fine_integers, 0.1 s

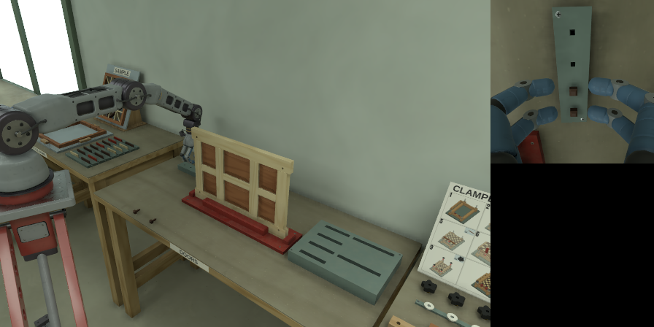R 527 -671 72, 0 0 -100, 40 -92 0, 36, tips 19 -26 131, 18 25 131, -18 26 131, -18 -26 131. Base. Camera -993 -146 872, 79 -42 -45, -46 -89 1
52693,-67140,7249,-30752,-6338,-7,3561,1858,-2614,13098,1842,2547,13056,-1842,2572,13052,-1842,-2571,13057,0,0,0

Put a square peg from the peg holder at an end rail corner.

52783,-67274,6573,-30784,-6380,-19,3558,1858,-2547,13034,1842,2571,13066,-1842,2596,13062,-1842,-2633,13116,-4,-2,-1
